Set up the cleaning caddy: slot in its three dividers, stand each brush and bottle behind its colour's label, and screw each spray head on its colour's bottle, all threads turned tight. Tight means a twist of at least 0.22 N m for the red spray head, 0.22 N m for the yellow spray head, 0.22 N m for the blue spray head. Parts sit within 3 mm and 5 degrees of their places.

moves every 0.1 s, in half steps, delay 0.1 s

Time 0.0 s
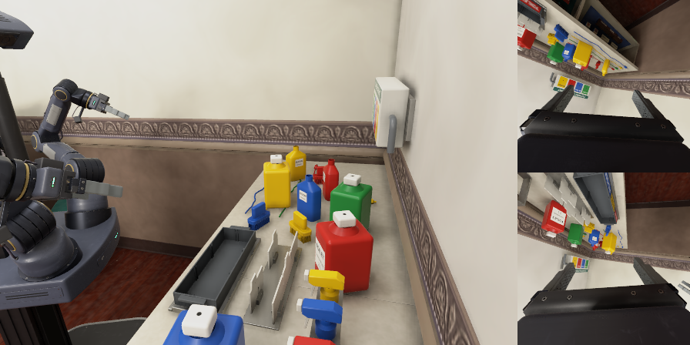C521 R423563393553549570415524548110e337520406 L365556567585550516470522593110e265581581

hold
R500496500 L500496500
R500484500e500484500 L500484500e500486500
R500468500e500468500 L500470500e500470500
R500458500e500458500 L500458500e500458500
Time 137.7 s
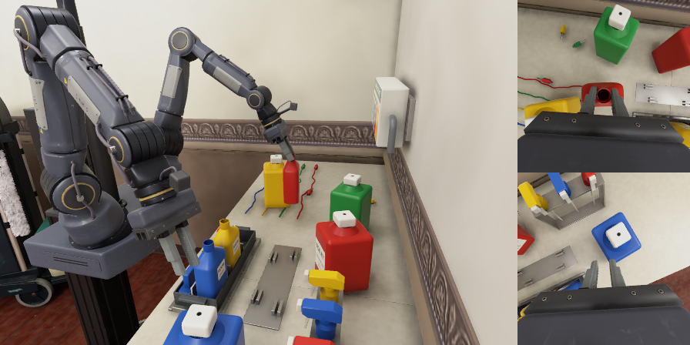C521 R469589364530593478441500419021e401488416 L524587506545588488474500404026e439492538

L410480412501510502500
L412482411500510500500
L412482411500508500500
L410484412498506501500
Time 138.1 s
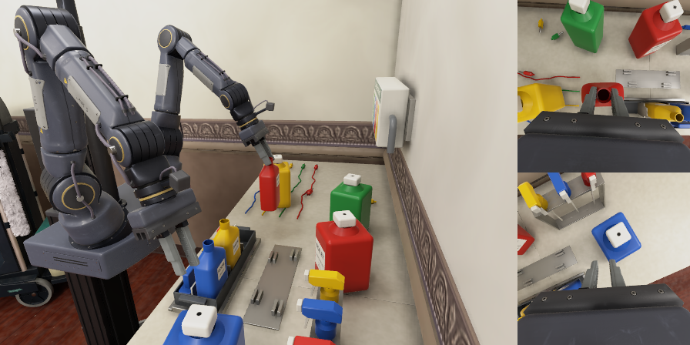C521 R469588364530593478441500419021e401488416 L505583487545588485467501406026e430490539

L410486412499504503500
L418494417500504500500
L431506429500504500500
L455520453
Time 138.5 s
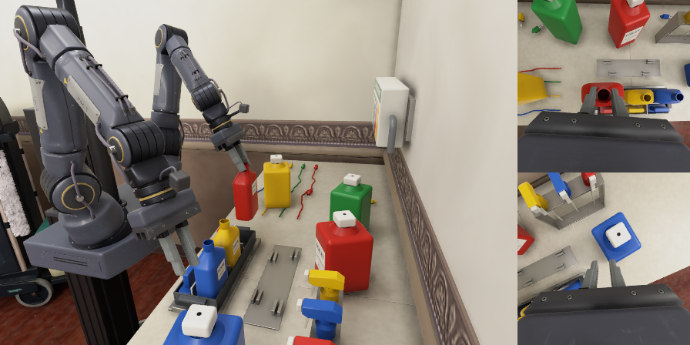C521 R469588364530593478441500419021e401488416 L489581470544588484464501407026e428489537

L474528476
L488524492
L496516500
hold
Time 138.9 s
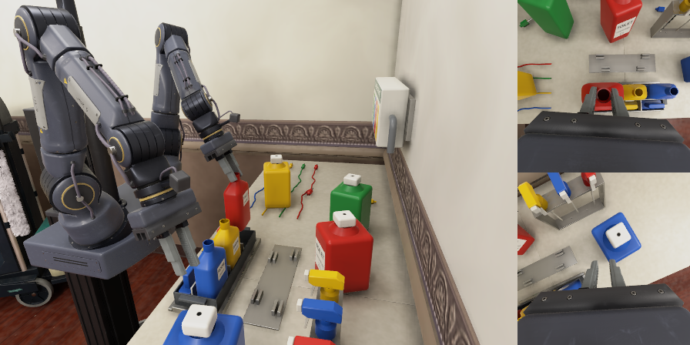C521 R469589364530593478441500419021e401488416 L483586463544588483463500407026e430488530

L499502503
L498500501
hold
hold
hold
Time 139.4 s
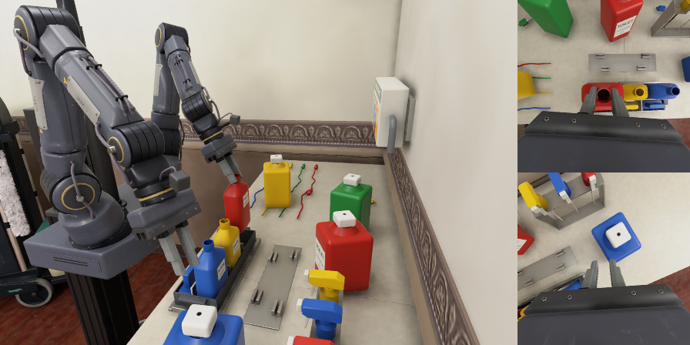C521 R469588364530593478441500419021e401488416 L483587463544588483463500407026e430488529

hold
hold
L499500503
hold
hold
L499498503
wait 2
L496502501
L496508501
L498510501
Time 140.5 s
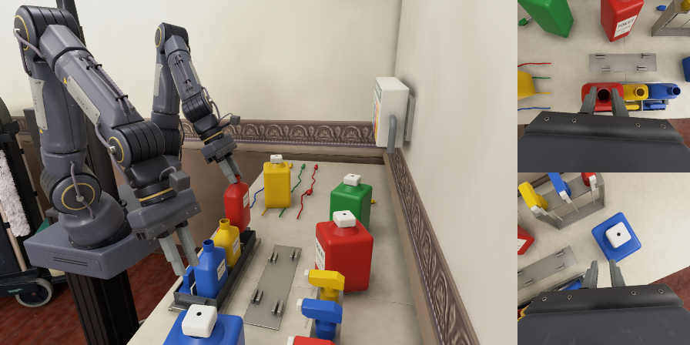C521 R469588364530593478441500419021e401488416 L483588463544588483463500407026e430488529

L501510502
L499510503
L498508501
L498508501
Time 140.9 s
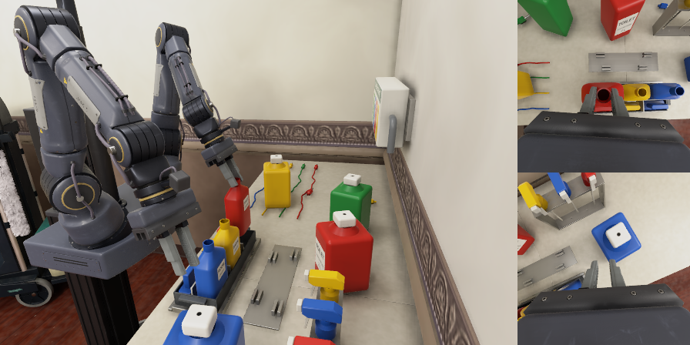C521 R469589364530593478441500419021e401488416 L483590464543588483463500407026e431488528

L498510501
L498510501
L498510501
L497508503
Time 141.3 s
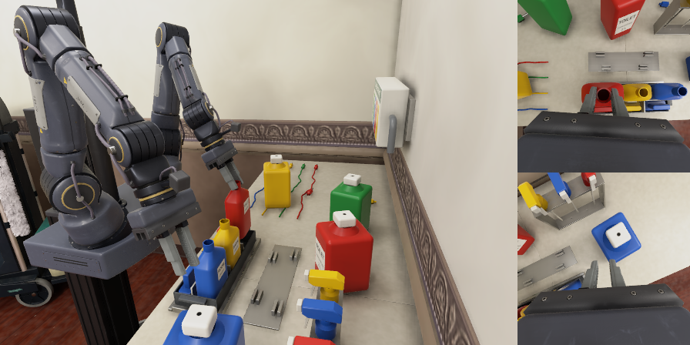C521 R469589364530593478441500419021e401488416 L483592463544588483463500407026e432488526

L497508503
L498510501497500499500
L498510501
L498508501
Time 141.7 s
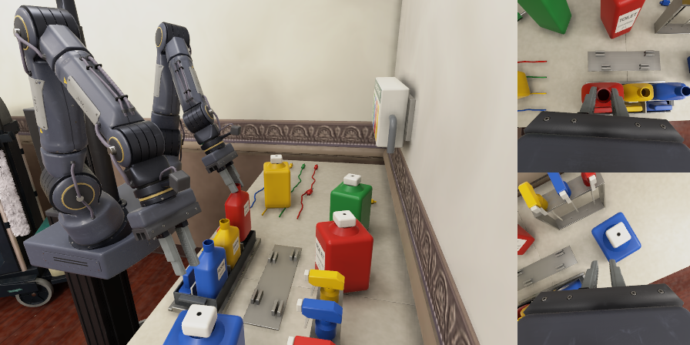C521 R469589364530593478441500419021e401488416 L483595463544588482463500407026e432488524

L498508501
L498510501
L498510501
L498508501
